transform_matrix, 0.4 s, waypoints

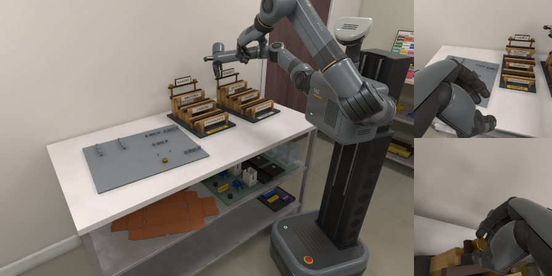R 345 -829 216, -16 -1 -99, -15 -99 4, 18, tips 16 30 123, 25 66 124, 6 64 124, -13 41 61. L 467 -4 522, -40 -34 -85, -76 64 10, 29, tips 17 -24 123, 26 -70 125, 6 -70 124, -15 -70 121. Base. Camera 885 898 728, -22 -85 -48, -96 27 -3
right matrix: 0.977 -0.147 -0.157 0.345 -0.151 -0.988 -0.015 -0.829 -0.153 0.038 -0.987 0.216; gripper: 0.018; thumb: 0.016 0.030 0.123; index: 0.025 0.066 0.124; middle: 0.006 0.064 0.124; ring: -0.013 0.041 0.061
left matrix: -0.510 -0.761 -0.401 0.467 -0.688 0.641 -0.341 -0.004 0.517 0.102 -0.850 0.522; gripper: 0.029; thumb: 0.017 -0.024 0.123; index: 0.026 -0.070 0.125; middle: 0.006 -0.070 0.124; ring: -0.015 -0.070 0.121
base: 0.000 0.000 0.000

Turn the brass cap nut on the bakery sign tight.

right matrix: 0.878 0.462 -0.125 0.343 0.452 -0.886 -0.101 -0.827 -0.157 0.033 -0.987 0.216; gripper: 0.023; thumb: 0.017 0.030 0.123; index: 0.025 0.068 0.124; middle: 0.006 0.067 0.124; ring: -0.013 0.041 0.062
left matrix: -0.510 -0.761 -0.401 0.467 -0.687 0.641 -0.342 -0.003 0.517 0.101 -0.850 0.522; index: 0.025 -0.069 0.125; ring: -0.014 -0.071 0.121
